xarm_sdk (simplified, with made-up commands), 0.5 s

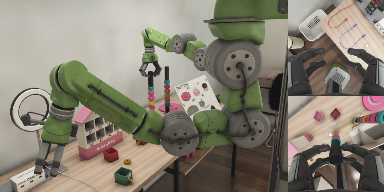R 591 -553 340, -1 1 -100, -68 -73 0, 23, tips 18 -20 131, 18 19 130, -18 20 130, -18 -20 131. L 517 399 308, 29 19 -94, 54 -84 0, 52, tips 18 34 133, 18 -33 133, -18 -34 133, -18 34 133. Base. Camera 40 833 674, 38 -88 -29, -92 -39 -4
right.set_servo_cartesian([591.0, -553.3, 339.9, -180.0, 0.4, -43.1])
right.set_gripper_position(158)
right.move_thumb(18.1, -20.1, 130.7)
right.move_index(18.4, 19.4, 130.4)
right.move_middle(-18.4, 19.6, 130.5)
right.move_ring(-18.4, -19.9, 130.8)
left.set_servo_cartesian([516.8, 398.7, 308.3, -180.0, -20.0, 32.9])
left.set_gripper_position(349)
left.move_thumb(18.4, 34.4, 133.2)
left.move_index(18.4, -33.3, 132.7)
left.move_middle(-18.4, -33.8, 133.0)
left.move_ring(-18.4, 34.0, 133.3)
base.move(0.0, 0.0, 0.0)

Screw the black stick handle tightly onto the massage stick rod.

right.set_servo_cartesian([591.0, -553.4, 339.9, -179.9, 0.4, -43.4])
right.set_gripper_position(72)
right.move_thumb(18.0, -13.4, 130.7)
right.move_index(18.4, 12.1, 130.5)
right.move_middle(-18.4, 12.4, 130.5)
right.move_ring(-18.4, -12.7, 130.8)
left.set_gripper_position(350)
left.move_thumb(18.4, 34.3, 133.2)
left.move_index(18.4, -33.2, 132.7)
left.move_middle(-18.4, -33.6, 132.6)
left.move_ring(-18.4, 34.6, 133.3)
base.move(0.1, -0.1, 0.0)
